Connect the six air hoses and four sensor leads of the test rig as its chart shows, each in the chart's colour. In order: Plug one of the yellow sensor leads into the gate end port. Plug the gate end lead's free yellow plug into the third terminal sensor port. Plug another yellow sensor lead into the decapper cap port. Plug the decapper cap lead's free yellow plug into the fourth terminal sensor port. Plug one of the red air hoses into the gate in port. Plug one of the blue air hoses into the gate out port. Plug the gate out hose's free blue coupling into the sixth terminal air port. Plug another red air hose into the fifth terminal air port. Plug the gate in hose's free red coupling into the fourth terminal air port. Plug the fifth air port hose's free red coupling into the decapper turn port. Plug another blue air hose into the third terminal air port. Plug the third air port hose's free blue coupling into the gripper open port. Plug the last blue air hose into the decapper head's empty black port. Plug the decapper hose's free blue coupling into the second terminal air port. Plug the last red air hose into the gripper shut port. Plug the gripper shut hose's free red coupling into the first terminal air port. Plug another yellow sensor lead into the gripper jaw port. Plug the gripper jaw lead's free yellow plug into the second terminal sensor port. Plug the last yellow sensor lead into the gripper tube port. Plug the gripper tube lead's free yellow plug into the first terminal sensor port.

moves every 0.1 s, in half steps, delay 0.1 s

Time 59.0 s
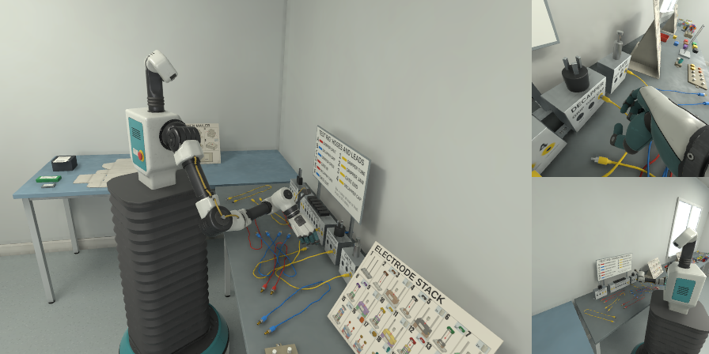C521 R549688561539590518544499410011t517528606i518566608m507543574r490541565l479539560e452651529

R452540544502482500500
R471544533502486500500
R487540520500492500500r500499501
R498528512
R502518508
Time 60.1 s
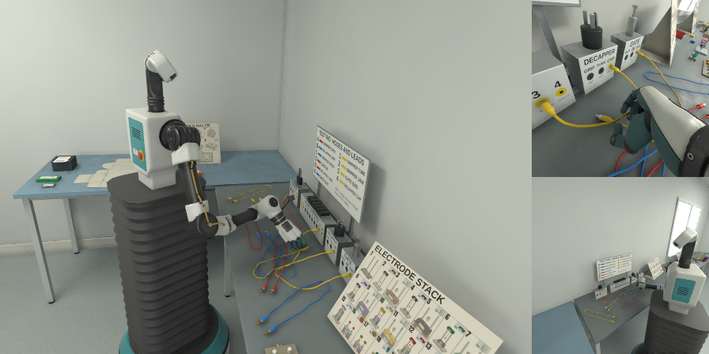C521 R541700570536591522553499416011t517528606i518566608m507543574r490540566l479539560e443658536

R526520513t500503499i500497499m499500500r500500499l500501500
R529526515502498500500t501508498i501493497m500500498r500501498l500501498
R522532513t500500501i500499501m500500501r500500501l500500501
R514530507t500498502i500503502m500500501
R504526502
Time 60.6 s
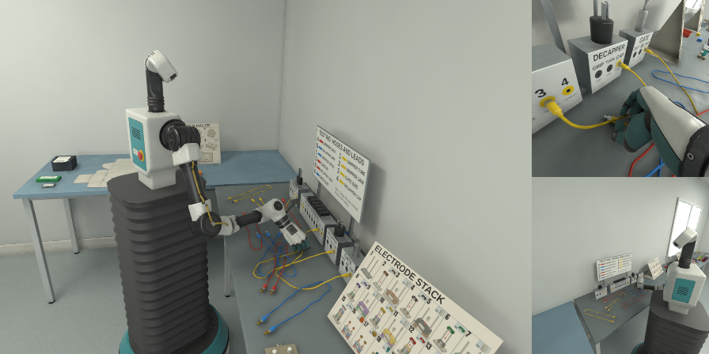C521 R547707573535590524555500417003t518534605i518560607m506543573r490540566l478539559e446660543

R500520502i499503501
R498512502
R498508500t500505500i500495500
R498508502
R496508502
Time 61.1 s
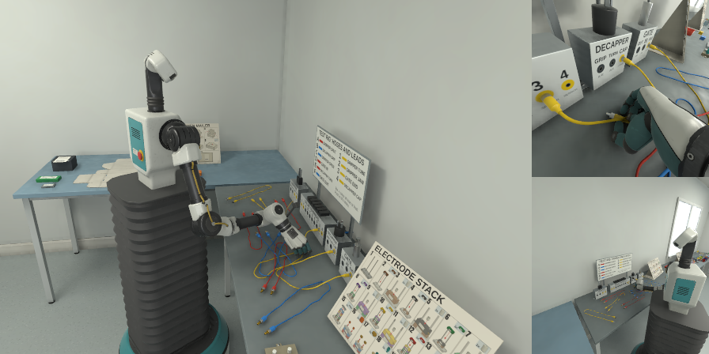C521 R547709573536590524555500417004t518533606i518561607m506543574r490540566l478539559e445661544

R496506504i500496501
Rt500501499i501497499
Rt500510494i502489494m500500498r500500497l501500498
Rt502518488i504482488m500500497
Rt502520488i504481488m500500497r500500497l501500497
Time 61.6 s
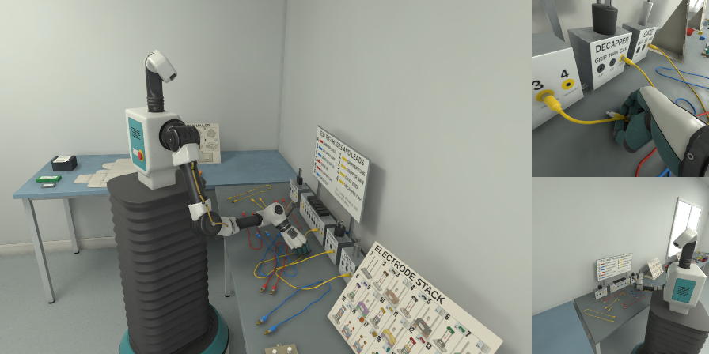C521 R547709573536590524555500417000t518537605i519558606m506543573r490540565l479539558e445661544

R496504502m500500497r500500497l501500497
R496498502m500500497r500500497
R496490502i504481488m500500497r500500497l500500498
R498482502m500500497r500500497l500500498
R498474502t502518489i504482489m500500497l500500498
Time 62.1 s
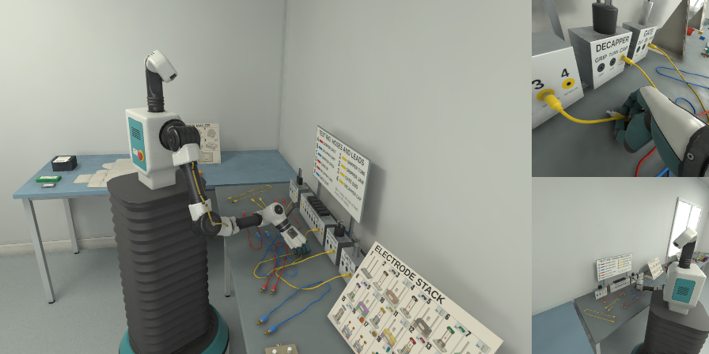C521 R547708573535590524555500416000t518537605i519557607m506543568r490540560l479539555e445661544

R498464502t502515492i503485492m500500497r500501497l500501498
R498454502t501510495i502489495m500500497l500501498
R498444502t501509495i502490495m500500497r500501498l500501498
R498440504t501510495m500501498r499501498
R496444508l500501499
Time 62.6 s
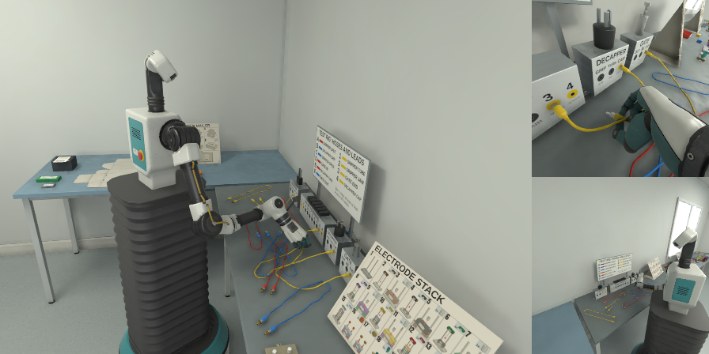C521 R547699573536590524555500416000t518537606i519557608m506544564r491541557l479541552e447659540

R494456510
R494470510m500501500r500502500
R496484506
R498492504
hold
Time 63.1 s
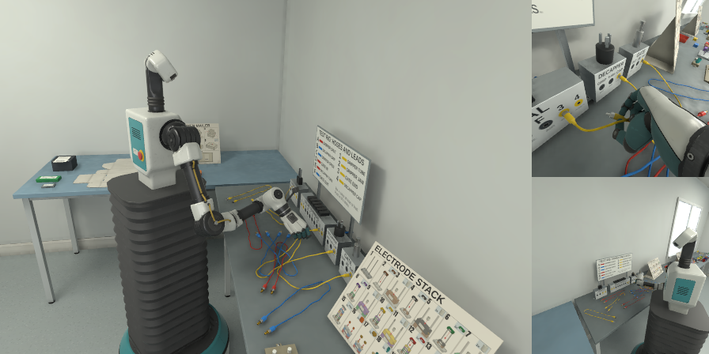C521 R546691575536590524555500416000t518537606i519557608m506545563r490543556l478541551e448658539

hold
R504496512
R509496522500504502500
R511498530508514508500
R513502532516526513500
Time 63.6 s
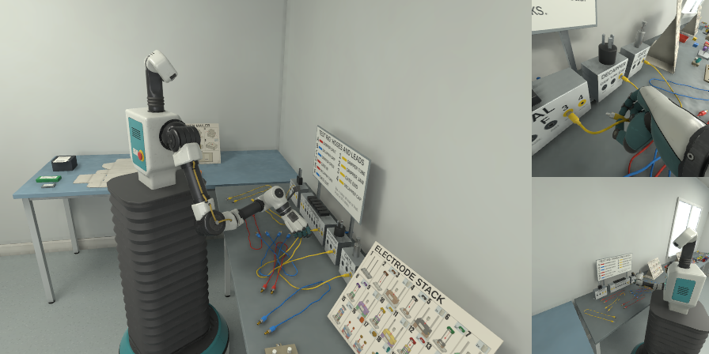C521 R547691578535591524552503415000t518537606i519557608m506545563r490543556l478541551e450659545

R515508531525536517500
R517512529529540519500
R521514523531540517500
R523512517528536513500
R522510511522528507500
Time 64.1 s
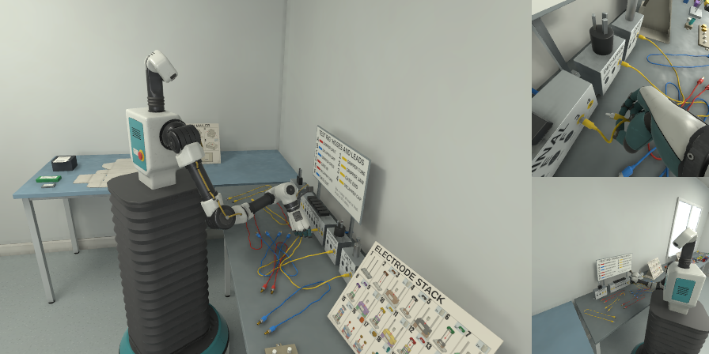C521 R553695585532588536520531407000t517537606i519557608m506545563r490543556l478541551e460658555

R520510507514518505500
R518508505
R514504505502504502500
hold
R502498502
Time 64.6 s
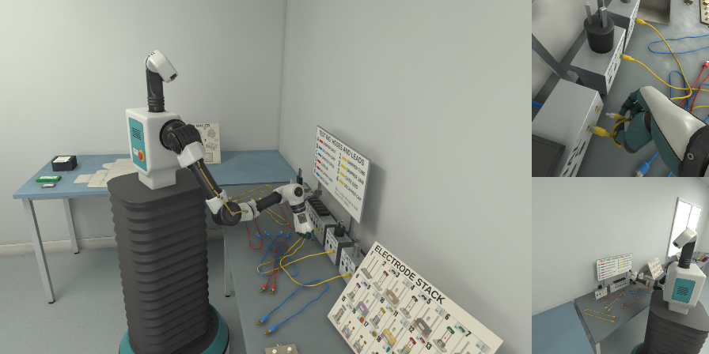C521 R556697586532587538513536407000t517537606i519557608m506545563r490543556l478541551e464656558

hold
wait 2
R504496502500502498500
R510496502500504500500
R514496504500504500500
R514496504
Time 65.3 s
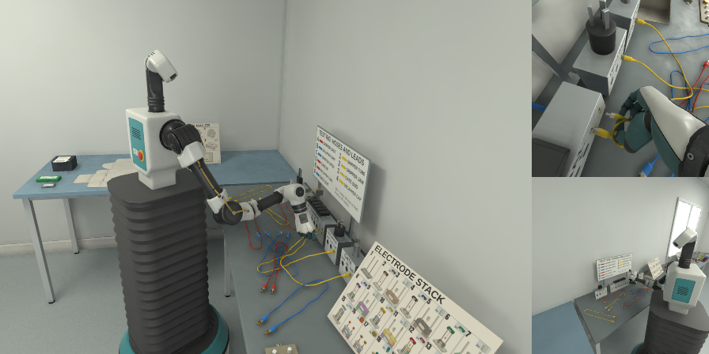C521 R558697586533587537511536407000t517537606i519557608m506545563r490543556l478541551e465656560

R512498504
R508498504
R508496504
R508494504t502511494i502489494
R510492504500502500500t502513492i502487492
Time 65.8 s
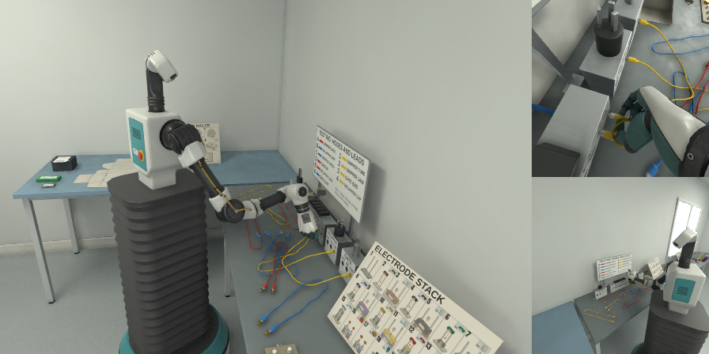C521 R561697586533587537511535407000t517537606i519557608m506545563r490543556l478541551e467655562

R512492506500504500500t503516491i503485491
R516492507500504500500t504517489i503483489
R518492509500504500500t504519488i502481487
R518492507500504502500t506521486i505479485
R520492507500506502500
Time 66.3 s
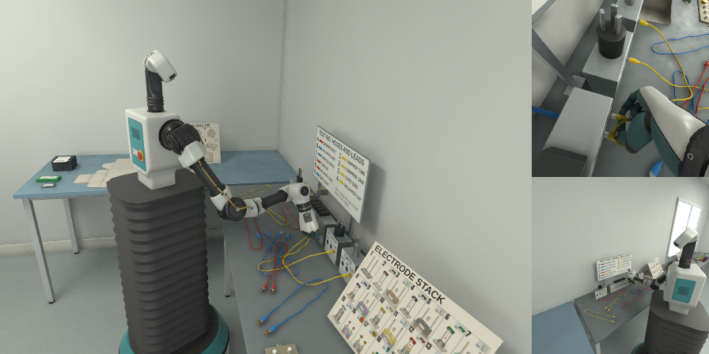C521 R562696587533587536508536407000t514538605i519557608m506545563r490543556l478541551e469654564

R520492507t506521487
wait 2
R510494506
hold
R510494504
hold
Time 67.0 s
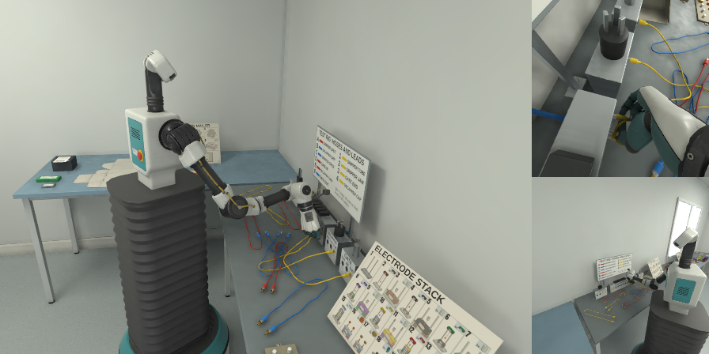C521 R563696587533587536506536407000t514538605i518557608m506545563r490543556l478541551e470653566

hold
R506496502500496498500
R502496502500492496500
R496498500500492496500
R490498498500494496500t506520487i505479486
R494498500t505515491i503485490m500499502r500499502l500499501
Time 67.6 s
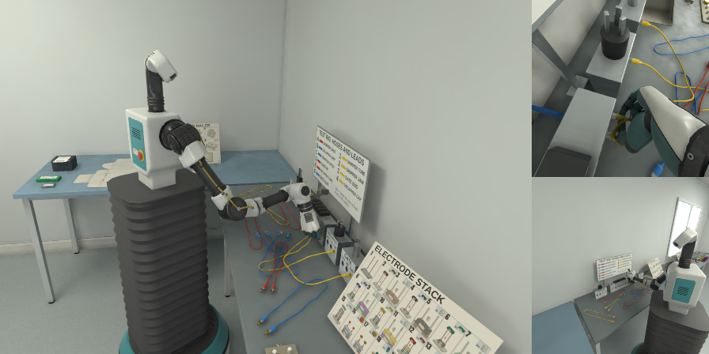C521 R563696587534586537511536407000t515537606i519557608m506545563r490543556l478541551e468654563

R498498500t503502499i501497497m500500506r500499503l501499505
R500498502t502494501i499506500m500499510r500498508l501497506
Rt501492502i498508500m500499509r500498507l501499507
Rt501492502i498508501m500500504
R500494500t501494500i499504500m500500505r500499503
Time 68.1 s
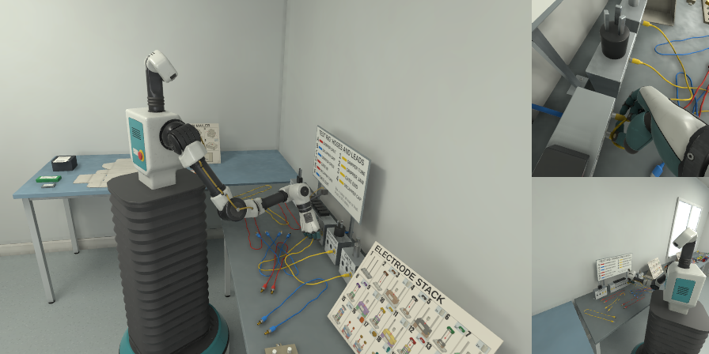C521 R563696587534586537511536407008t516531607i518564608m506544573r490541564l479539558e468654563

R498490498t502496500l500500501
R498486496t502497499i500499500m499500504
R496478494
R492470492500496502500t502496499i500502500
R480464487496482502500
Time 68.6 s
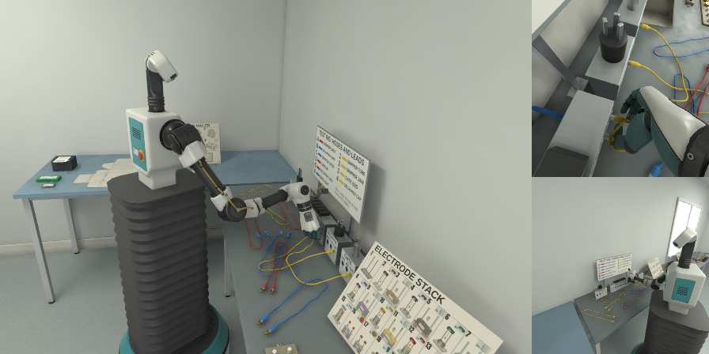C521 R562692585533587538513535407013t517526606i518566608m506544577r490540566l479539559e468654561

R467464481492464504500
R455468482490446506500t501498501
R451474486490432508500m501500498
R452484492490426510500
R454490496490422510500t499501500
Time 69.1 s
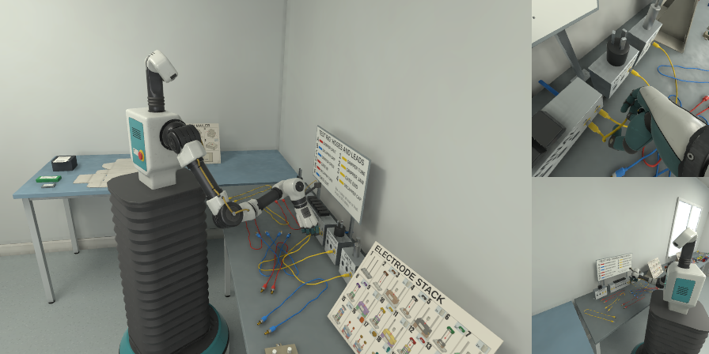C521 R552687582511591541550530419016t519524607i518567608m506544575r490540566l479539559e465651543

R458494499490420512500t499502500m500500499
R458496503490420512500
R460500505492420512500t499502500
R460502505494422512500
R460502505496422514500
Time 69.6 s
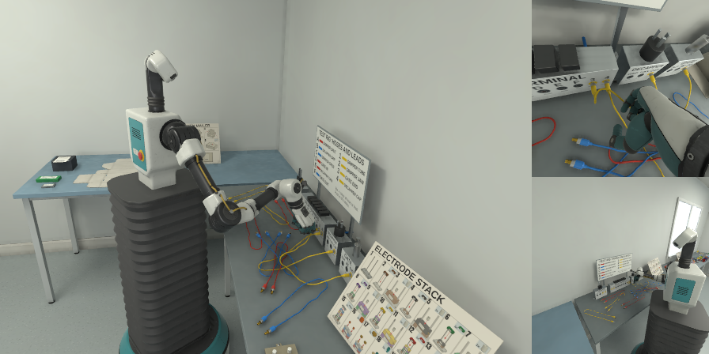C521 R541688582478593530587533463014t517526607i517567608m506544575r490540566l479539559e465643527

R458500505498422514500
R456502506500422514500
R454502504502422512500
R452502502506420512500
R450500502508420512500
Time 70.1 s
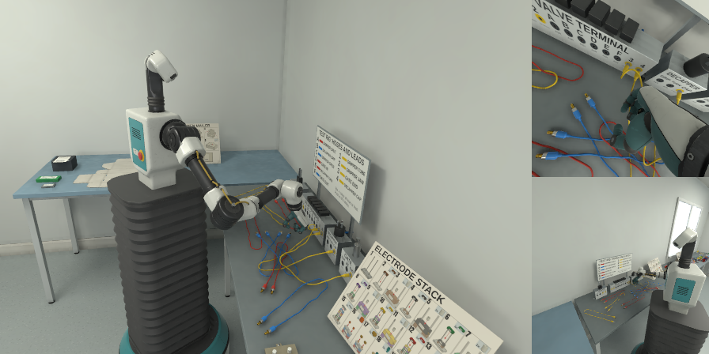C521 R529689582453588505585543529014t517527607i517567608m506544574r490540566l479539559e468634519

R450502500510422512500
R448502500514422511500
R446502496516422509500
R444500496520422509500
R442500494522424509500
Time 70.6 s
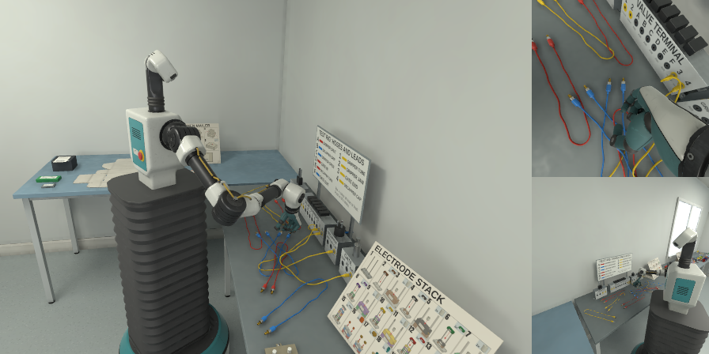C521 R517689580450585486551543575014t517527607i517567608m506544574r490540566l479539559e470628516

R442498492524424509500
R440498490524424509500
R440498490526424507500
R440498490528426507500
R440498490528426507500
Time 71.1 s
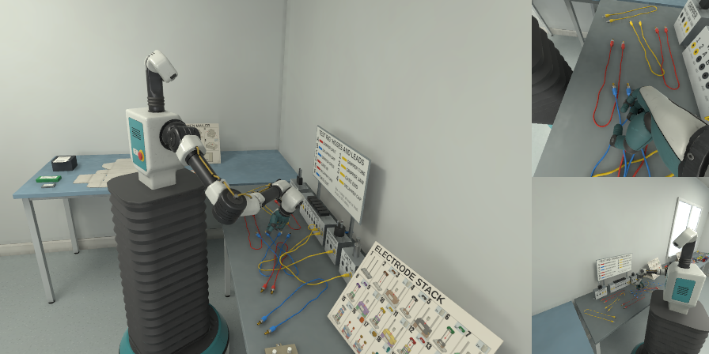C521 R503690577457586474493525596014t517527607i517567608m506544574r490540566l479539559e470626515

R440498490528428505500
R442498492526432505500
R446498492522440505500
R450498494518448505500
R456500496512460506500
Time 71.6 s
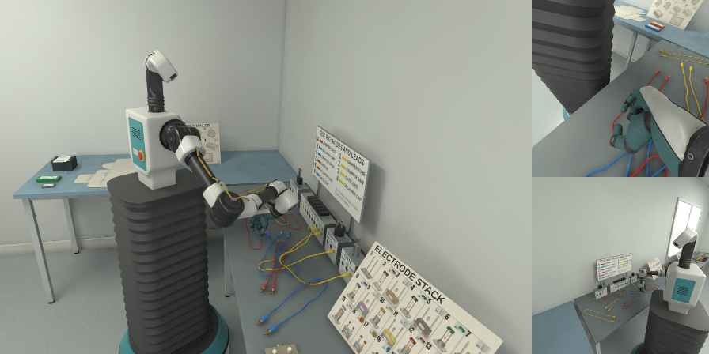C521 R490690575468591472443505582014t517527607i517567608m506544574r490540566l479539559e467630516

R462500497508470506500
R476500499504482504500
R486498500
hold
hold
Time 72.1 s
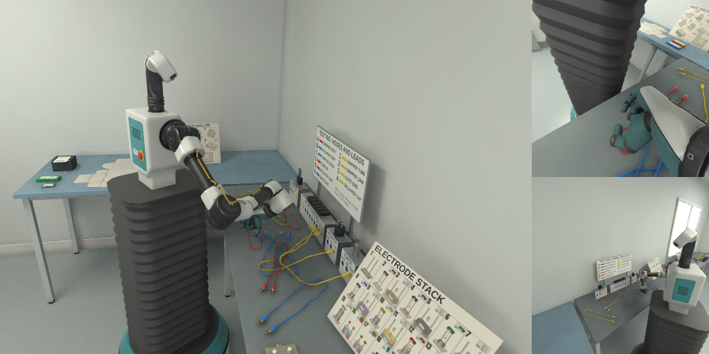C521 R485690574470591471431500573014t517527607i517567608m506544574r490540566l479539559e465633516

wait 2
B498498503
B495496506
B492493509
B489491511
B486488514
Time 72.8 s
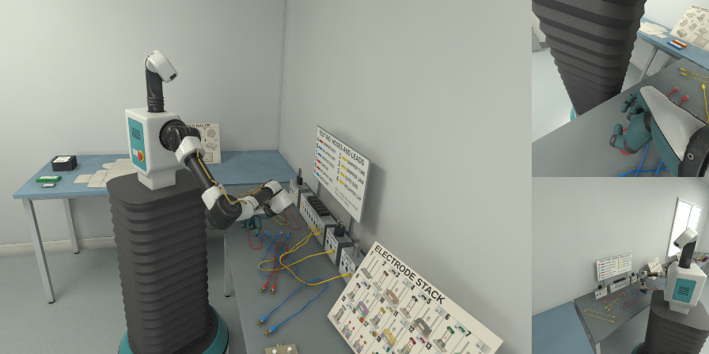C521 R485690573471591470430501571014t517527607i517567608m506544574r490540566l479539559e466633514

B483487517
B481485520
B479483522
B478480524
B475478527
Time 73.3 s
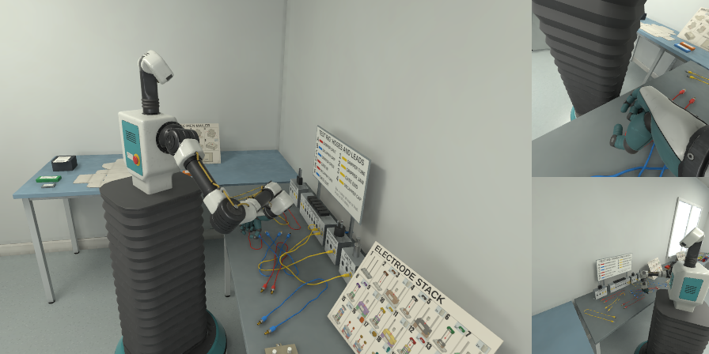C521 R485690568473591469425501566014t517527607i517567608m506544574r490540566l479539559e471633507

B473477529
B471475532
B470473533
B468472534
B467471536
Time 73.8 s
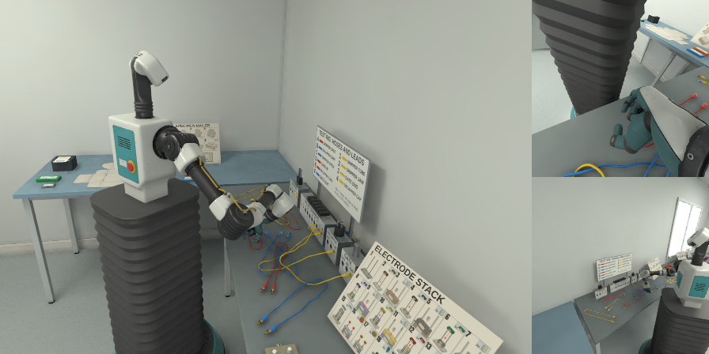C521 R486690558477591465418500557014t517527607i517567608m506544574r490540566l479539559e479633497

B466470538
B465469539
B464469539
B463468540
B463468540
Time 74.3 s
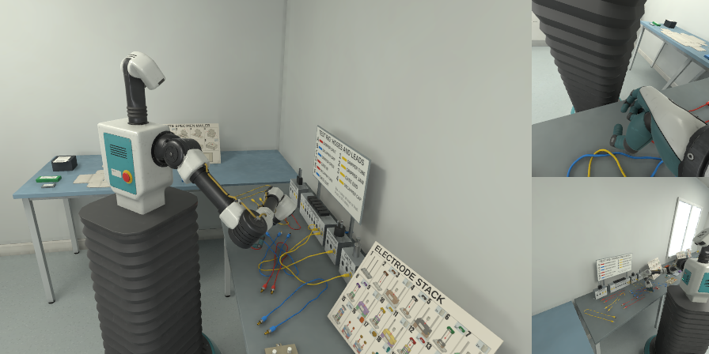C521 R489690548481591463411500546014t517527607i517567608m506544574r490540566l479539559e490633486

B463467541
B462467541
B463467541
B463468540
B464468539
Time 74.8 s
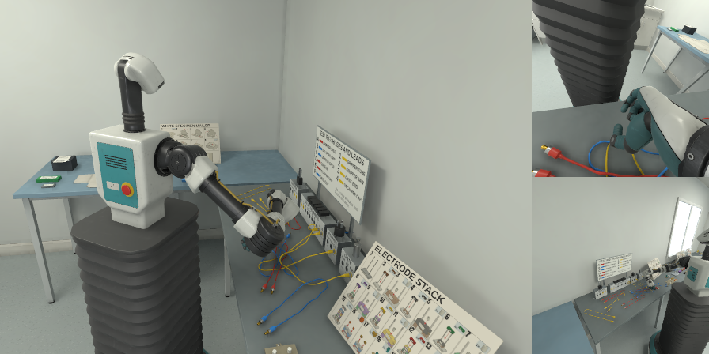C521 R493690537487591461405500532014t517527607i517567608m506544574r490540566l479539559e504633476

B464469539
B466470537
B467471536
B469473534
B470474533
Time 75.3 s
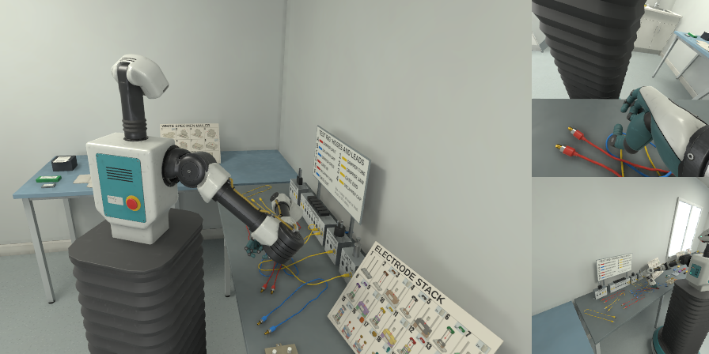C521 R499690527493591459402500518014t517527607i517567608m506544574r490540566l479539559e517633469

B472476531
B473477529
B475479526
B478481524
B480483522
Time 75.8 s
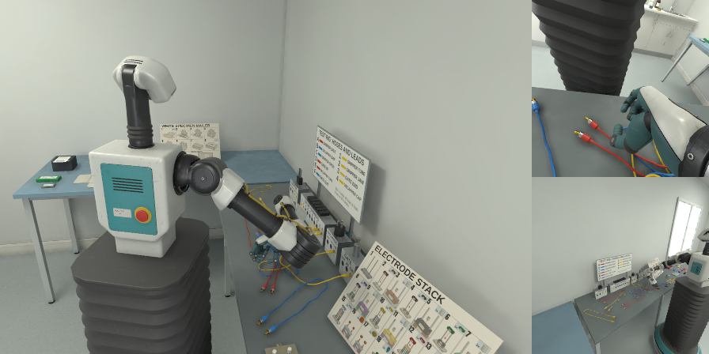C521 R503690521497591459400500509014t517527607i517567608m506544574r490540566l479539559e528633465

B482485520
B484487517
B487489513
B490491511
B493494508
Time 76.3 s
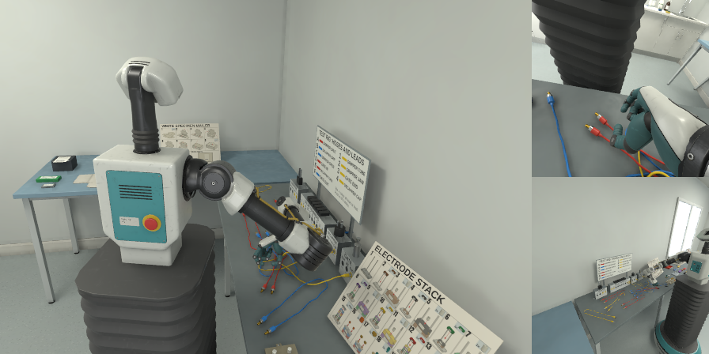C521 R506690518499591459400500502014t517527607i517567608m506544574r490540566l479539559e534633463

B495496505
hold
hold
hold
hold
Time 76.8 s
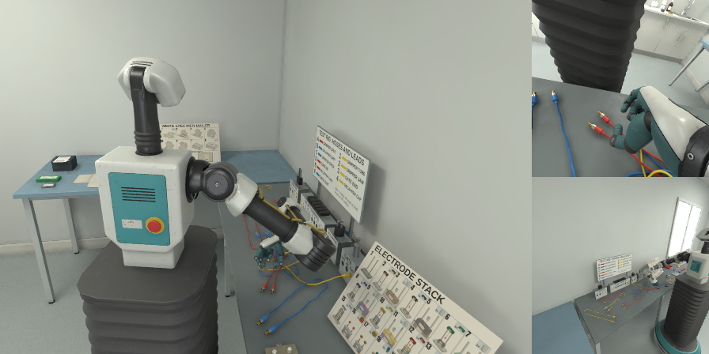C521 R507690517500591458400500501014t517527607i517567608m506544574r490540566l479539559e535633463

hold
hold
R496508494
R492518488
R487532478
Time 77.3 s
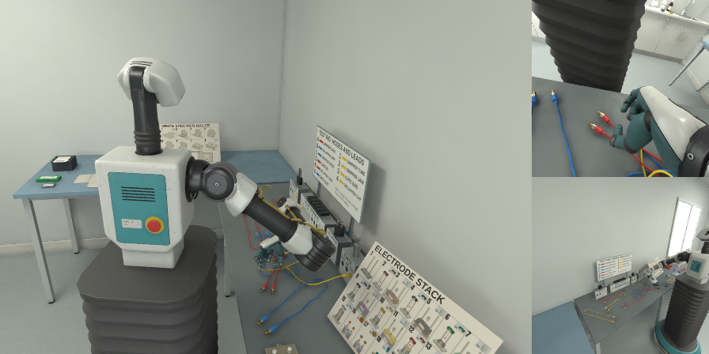C521 R507692516500591458400500501014t517527607i517567608m506544574r490540566l479539559e534634462

R485542475
R485548471
R487548472498498500500
R491544482
R494540490
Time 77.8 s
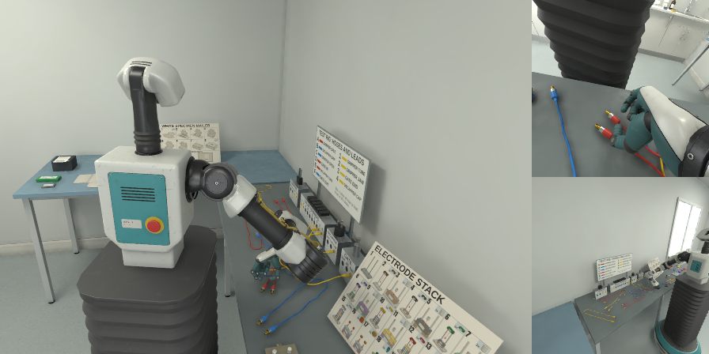C521 R504704510500591458400500500014t517527607i517567608m506544574r490540566l479539559e527641457

R496532498500500500500
R496524500
R498516500
hold
R500504498t500504500i500495500
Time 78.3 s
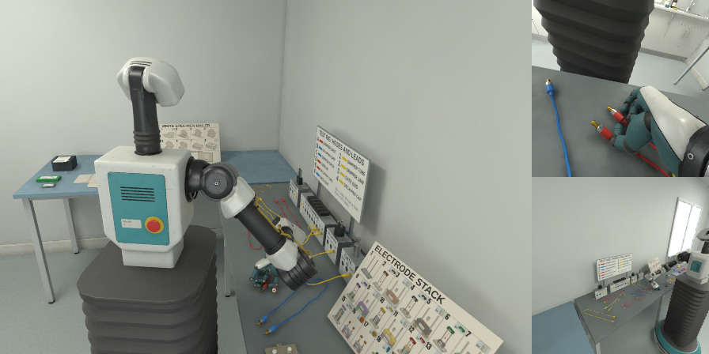C521 R504709510500591458400501500013t518527606i517567608m506544574r490540566l479539559e523646458

hold
hold
Rt500503500i501495500
R498504498i501495500
Rt499503500
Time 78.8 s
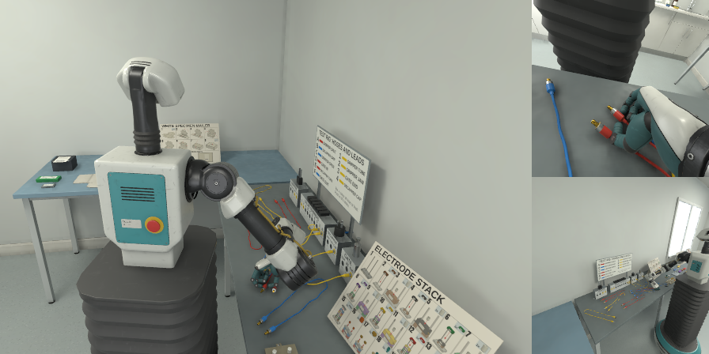C521 R504709510501591458400501500007t518530606i518560607m506544574r490540566l479539559e523646458

Rt499504500i500496500
Rt499503500i499500500
Rt500508497i501493497m500500498r500500499l500500499
Rt501517492i503485491m500500497r500500497l500500497
Rt502522487i504480486m500500497l501500497
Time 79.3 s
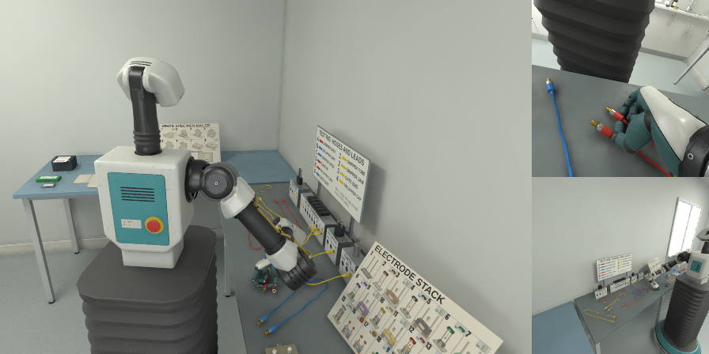C521 R504709510500591458400500500002t518533605i519557607m506544573r490540565l479539558e523646457

Rt502521488i504481487m500500497r500500497
Rm500500497r500500497l501501498
Rm500500497l501500498
Rt502520489i504480488m500500497r500500497l500500498
Rm500500497r500500497l500500498
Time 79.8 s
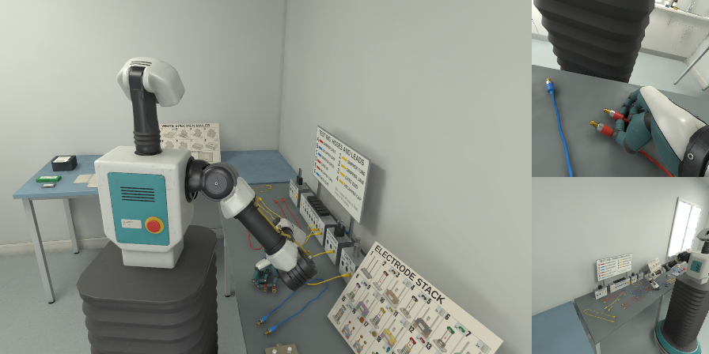C521 R504709510500591458400500500000t518535604i519557606m506544568r490540561l479539555e523646457

hold
Rt503521488i505479487m500500497r500501498l500501498
hold
R498496500
R498488500i505479486m500501498r499501499l500501499
